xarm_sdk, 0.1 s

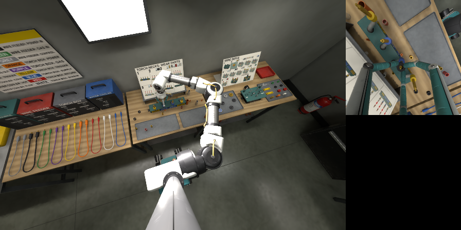R 559 -91 164, 2 -1 -100, -44 90 -2, 18, tips 0 -21 199, 8 3 193, -14 8 199. Base. Camera 38 -23 1083, 39 -12 -92, -30 -95 0
arm.set_servo_cartesian([559.2, -90.9, 163.6, -179.0, 0.5, -153.6])
arm.set_gripper_position(87)
arm.move_thumb(0.0, -21.4, 198.8)
arm.move_index(7.9, 2.5, 193.2)
arm.move_middle(-14.4, 7.9, 199.1)
base.move(0.0, 0.0, 0.0)

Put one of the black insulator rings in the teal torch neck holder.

arm.set_servo_cartesian([560.1, -93.6, 135.7, -178.9, 0.0, -153.6])
arm.set_gripper_position(15)
arm.move_thumb(0.0, -9.5, 195.8)
arm.move_index(0.3, 0.4, 194.5)
arm.move_middle(-0.5, -0.2, 194.4)
base.move(-0.2, 0.0, 0.0)
